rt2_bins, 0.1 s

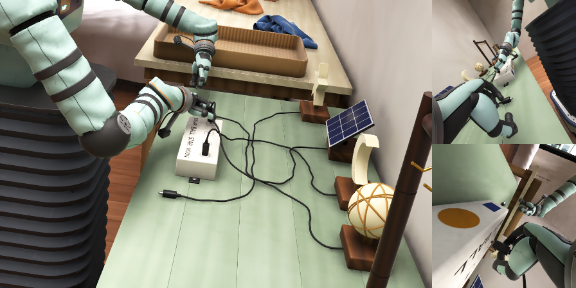R 425 167 70, 91 19 -37, -20 98 2, 0, tips 15 28 89, 16 43 90, 6 38 51. L 349 384 51, -15 -33 -93, -36 90 -26, 17, tips 13 -19 91, 14 -60 91, 5 -37 62. Camera 440 -1141 605, -1 90 -43, 99 6 12

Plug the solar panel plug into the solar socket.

0 127 129 127 128 128 128 255 128 128 128 128 128 128 128 128 128 128 128 128 128 128 128 201 128 128 128 128 128 128 128 128 128
